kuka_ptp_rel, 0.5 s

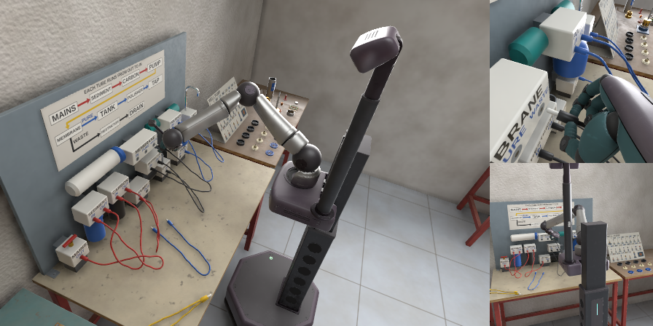R joints 13 63 57 81 81 -86 -16, 681 74 282, 51 1 -86, 1 -100 0, 0, tips 18 36 105, 19 57 108, 7 45 62, -10 43 56, -22 42 51. Torso joints 779. Base. Camera 43 1063 1161, 19 -76 -62, -93 -35 14

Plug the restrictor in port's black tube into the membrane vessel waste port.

GRIP(0.0)
SET_thumb({thumb_x -1.9, thumb_y -13.3, thumb_z 11.2})
SET_index({index_x -3.6, index_y 10.3, index_z 13.7})
SET_middle({middle_x 0.0, middle_y 0.5, middle_z -1.1})
SET_ring({ring_x -0.8, ring_y 1.0, ring_z -1.2})
SET_little({little_x -0.4, little_y 1.0, little_z -1.7})
